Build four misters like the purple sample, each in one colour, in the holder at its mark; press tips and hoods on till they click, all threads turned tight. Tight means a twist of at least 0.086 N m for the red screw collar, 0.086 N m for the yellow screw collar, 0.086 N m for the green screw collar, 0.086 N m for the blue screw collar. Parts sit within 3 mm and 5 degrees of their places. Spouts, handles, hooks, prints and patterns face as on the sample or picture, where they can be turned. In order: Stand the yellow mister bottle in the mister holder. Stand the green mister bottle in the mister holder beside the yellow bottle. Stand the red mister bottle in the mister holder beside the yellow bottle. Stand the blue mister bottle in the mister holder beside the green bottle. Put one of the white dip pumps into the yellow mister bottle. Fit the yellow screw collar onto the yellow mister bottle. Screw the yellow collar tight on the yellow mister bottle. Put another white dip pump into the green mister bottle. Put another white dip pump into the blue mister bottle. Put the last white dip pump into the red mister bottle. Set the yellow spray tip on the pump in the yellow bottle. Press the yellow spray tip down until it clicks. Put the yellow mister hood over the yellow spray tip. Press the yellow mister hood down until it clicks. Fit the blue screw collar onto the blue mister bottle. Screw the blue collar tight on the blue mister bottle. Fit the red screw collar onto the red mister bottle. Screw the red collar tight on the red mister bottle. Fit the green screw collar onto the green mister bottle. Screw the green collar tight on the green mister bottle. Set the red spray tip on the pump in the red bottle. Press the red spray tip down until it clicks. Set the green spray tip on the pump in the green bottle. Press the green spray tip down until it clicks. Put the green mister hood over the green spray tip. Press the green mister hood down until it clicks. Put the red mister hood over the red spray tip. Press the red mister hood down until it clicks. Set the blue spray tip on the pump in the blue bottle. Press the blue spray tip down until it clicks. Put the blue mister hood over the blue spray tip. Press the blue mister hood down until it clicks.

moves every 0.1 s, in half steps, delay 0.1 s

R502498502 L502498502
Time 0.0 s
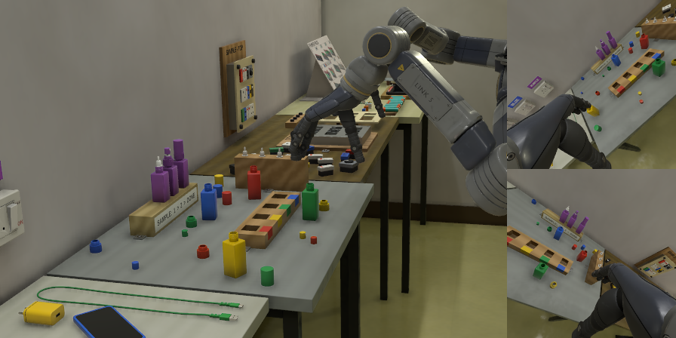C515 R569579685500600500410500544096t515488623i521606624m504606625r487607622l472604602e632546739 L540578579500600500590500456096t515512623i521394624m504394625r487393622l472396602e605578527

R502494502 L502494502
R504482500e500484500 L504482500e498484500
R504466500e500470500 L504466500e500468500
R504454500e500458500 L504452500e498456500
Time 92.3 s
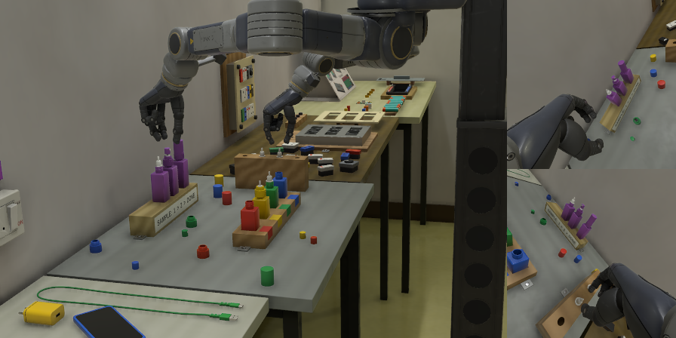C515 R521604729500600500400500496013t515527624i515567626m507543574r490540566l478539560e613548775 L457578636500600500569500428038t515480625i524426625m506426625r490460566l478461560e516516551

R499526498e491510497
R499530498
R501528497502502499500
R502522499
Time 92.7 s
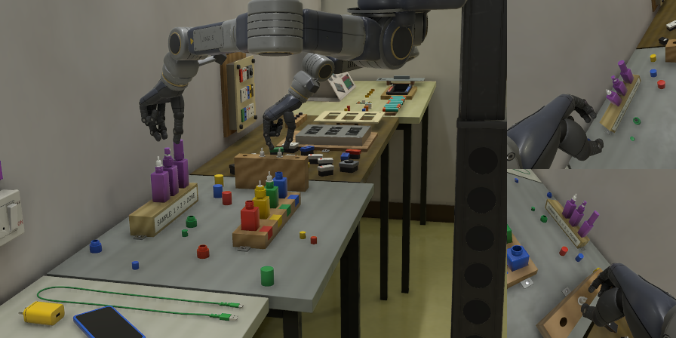C515 R521608729500600500400500496013t515527624i515567626m507543574r490540566l478539560e612550775 L457578636500600500569500428038t515480625i524426625m506426625r490460566l478461560e516516551

R502514499500500500500
R502506499
hold
R502500499
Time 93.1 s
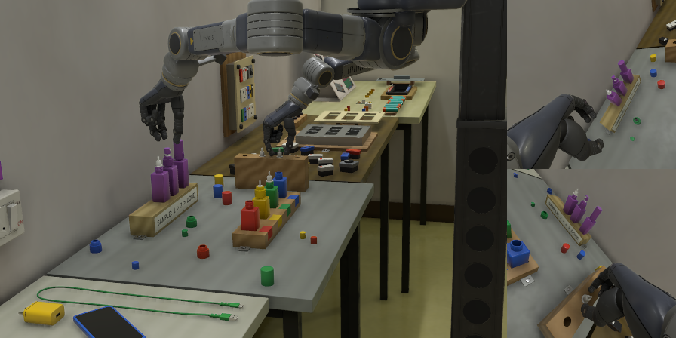C515 R521612729500600500400500496013t515527624i515567626m507543574r490540566l478539560e612552774 L457578636500600500569500428038t515480625i524426625m506426625r490460566l478461560e516516551

hold
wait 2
R502500499t500505500i501493500
R502502499
Ri501493500
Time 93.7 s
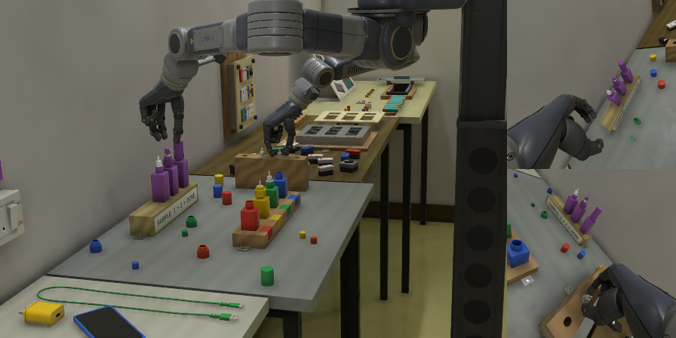C515 R521612729500600500400500496009t515530624i516563626m507543574r490540566l478539560e612552774 L457578636500600500569500428038t515480625i524426625m506426625r490460566l478461560e516516551

Rt499504500i500493500
Rt499504500i500493499
Rt500504500i501492499
Rt501502499i501495498
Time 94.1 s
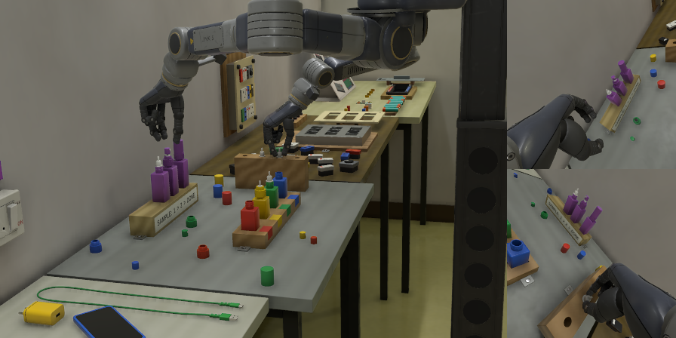C515 R521612729500600500400500496002t515533625i516557626m507543574r490540566l478539560e612553774 L457578636500600500569500428038t515480625i524426625m506426625r490460566l478461560e516516551

R502496499t501507498i501491497m500500498r500501498l501501499
R502478499t501512496i502488495m500500497r500500497l501500497
R502452499t501513496m500500497r500500497l501500497
R502424499i502488496m500500497r500500497l501500497
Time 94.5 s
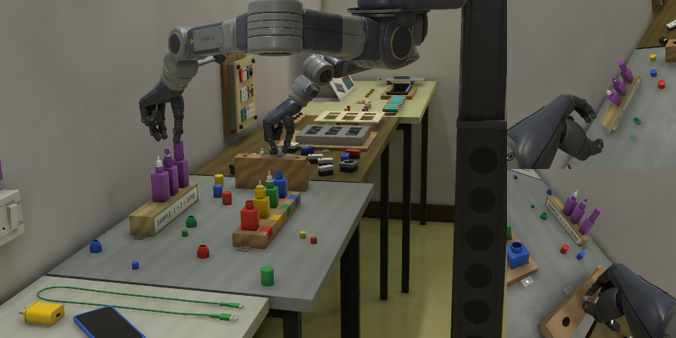C515 R521609729500600500400500496001t515534624i516555626m507543572r490540564l479539558e612551774 L457578636500600500569500428038t515480625i524426625m506426625r490460566l478461560e516516551

R501404497t502512496m500500497r500500497e487436517
R501402491500494500500m500500497r500500497l500500498
R500410481500486500500
R499428456500476500500m500500497r499500497l500500498
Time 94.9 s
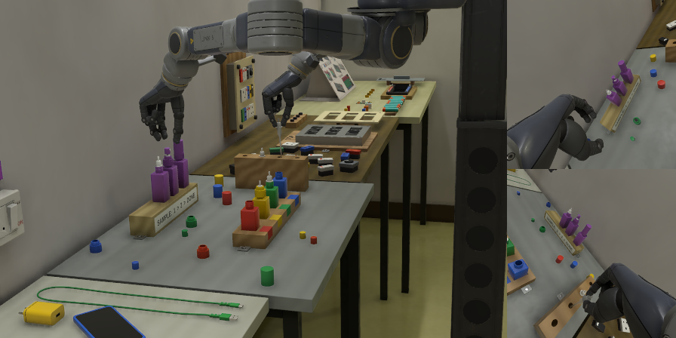C515 R521587727500600500400500491000t515534624i516556626m507543568r491540560l479539554e609536778 L457578636500600500569500428038t515480625i524426625m506426625r490460566l478461560e516516551

R498446429500464500500
R496466409497458499500t502511497m500500497r500501498l500501498e427478502
R495484399497456499500e416486500
R496500396500454500500m500501498r500501499l500501499e410498495
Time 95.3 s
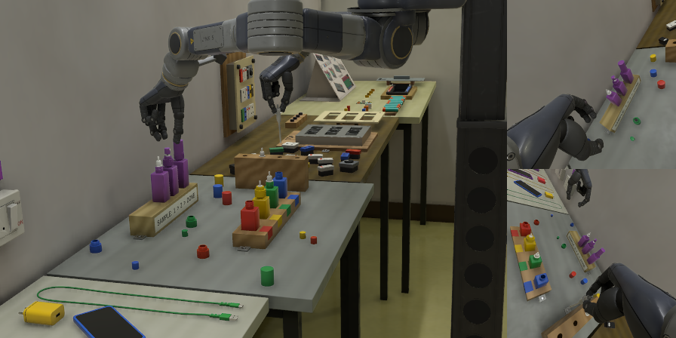C515 R520579712501600500406501466000t515534624i516556626m507543565r490540558l479540552e600532779 L457578636500600500569500428038t515480625i524426625m506426625r490460566l478461560e516516551

R499512398499456503500e409508485
R499524404498460501500m500501498r499501499l500501499
R499534416498464501500
R500540448500478500500
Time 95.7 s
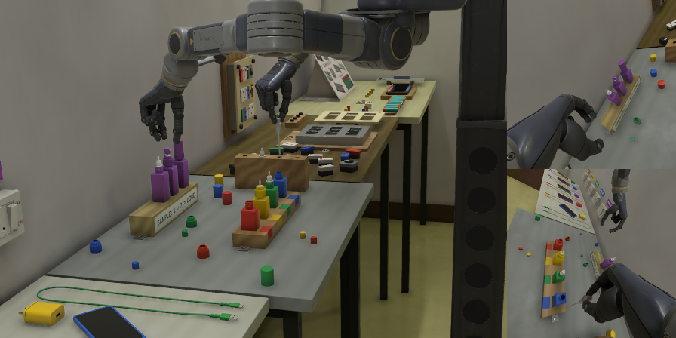C515 R519583690501600500422501438001t515534624i516555626m507545563r490541557l478541551e580532776 L457578636500600500569500428038t515480625i524426625m506426625r490460566l478461560e516516551

R502538479500492500500t502512496r500502499
R503522495
hold
R503500501
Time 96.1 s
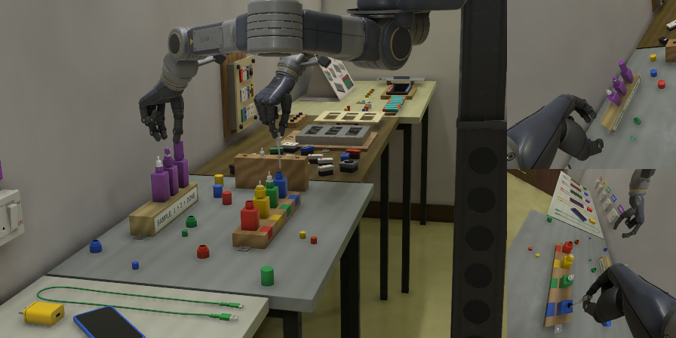C515 R519589685501600500426501433001t515534624i516556626m507545563r490543556l478541551e573538773 L457578636500600500569500428038t515480625i524426625m506426625r490460566l478461560e516516551

hold
hold
R499500498
R499502496
R499502496
